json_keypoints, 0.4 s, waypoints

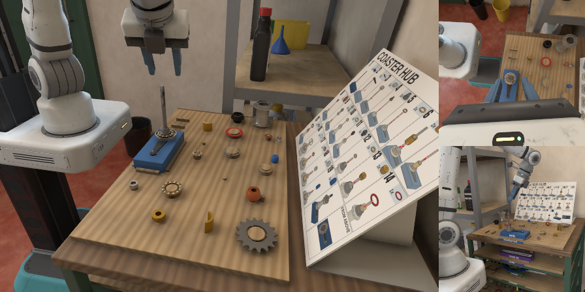R 421 -126 1080, -8 48 -87, 99 17 0, 43. Camera 618 -668 1241, -11 84 -52, 99 16 4
{"arm": {"points": [431.0, -183.3, 1185.3, 390.1, -131.1, 1080.4, 452.6, -120.3, 1080.5]}}

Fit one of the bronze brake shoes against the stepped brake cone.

{"arm": {"points": [499.0, -240.5, 1174.1, 440.4, -212.9, 1068.3, 492.0, -176.0, 1068.2]}}
